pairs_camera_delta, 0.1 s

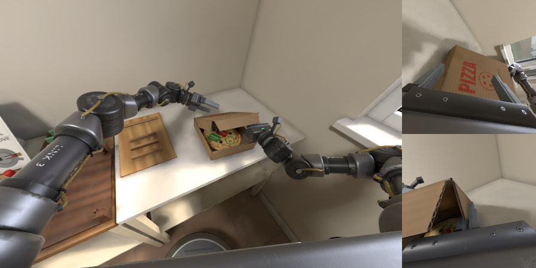R 217 -72 644, -33 -64 69, 94 -13 33, 3. L 55 -129 675, 91 30 28, 30 0 -95, 110. Base. Head -5 47. Camera 524, 0 -69 -73

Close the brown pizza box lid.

R: position x=+0 y=+0 z=+1 rotation rx=-0.5 ry=-0.2 rz=+0.1 grip=+2 | L: position x=+4 y=-1 z=+3 rotation rx=+0.3 ry=-0.3 rz=-0.2 | base forward=+0 left=+0 turn_left=+0.0 | head pan=-0.1 tilt=+0.0
